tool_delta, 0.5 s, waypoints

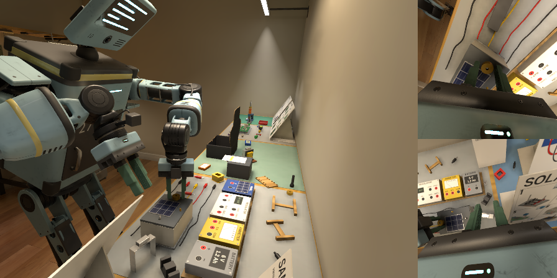R -139 262 482, 52 83 -19, -27 -5 -96, 27. L -90 407 705, 0 100 -1, 100 0 9, 34. Base. Camera 505, 1 29 96, 100 -5 0

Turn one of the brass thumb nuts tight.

R500500500 L500500499500500431500 B500500500
